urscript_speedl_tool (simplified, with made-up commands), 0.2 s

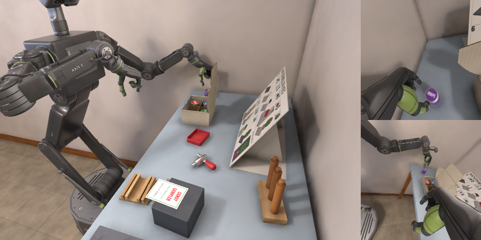R -225 355 858, -9 99 11, 77 0 63, 31, tips 16 15 124, 15 78 125, 7 44 75, -10 40 66, -22 40 59. L 140 475 1217, 6 96 -26, -97 -1 -26, 32, tips 15 -15 124, 15 -79 125, 6 -44 74, -10 -40 66, -22 -39 59. Base. Camera 571, -3 51 86, 100 5 0

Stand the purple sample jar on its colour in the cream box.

right: speedl(in_tool([0.000, 0.000, 0.000, 0.00, 0.00, 0.00]), a=5)
right: rq_move(172)
right: set_thumb([0.000, 0.000, 0.000])
right: set_index([0.000, 0.000, 0.000])
right: set_middle([0.000, 0.000, 0.000])
right: set_ring([0.000, 0.000, 0.000])
right: set_little([0.000, 0.000, 0.000])
left: speedl(in_tool([0.008, 0.006, 0.046, 0.00, 0.00, 0.00]), a=5)
left: rq_move(159)
left: set_thumb([0.001, 0.022, 0.000])
left: set_index([0.000, -0.026, 0.000])
left: set_middle([0.000, 0.000, 0.000])
left: set_ring([0.000, 0.000, 0.000])
left: set_little([0.000, 0.000, 0.000])
set_base([0.000, 0.000, 0.00])
